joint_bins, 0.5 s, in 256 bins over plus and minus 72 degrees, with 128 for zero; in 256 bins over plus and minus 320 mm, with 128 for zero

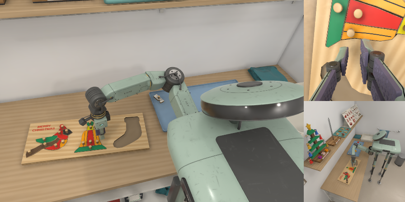R joints 2 106 -81 108 -72 93 8, 496 378 66, 1 1 -100, 99 16 1, 19. Torso joints 506. Base. Camera -183 368 976, 66 -22 -72, -26 -96 6

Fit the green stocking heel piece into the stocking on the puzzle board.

169 123 143 160 133 133 114 40 128 128 128 128
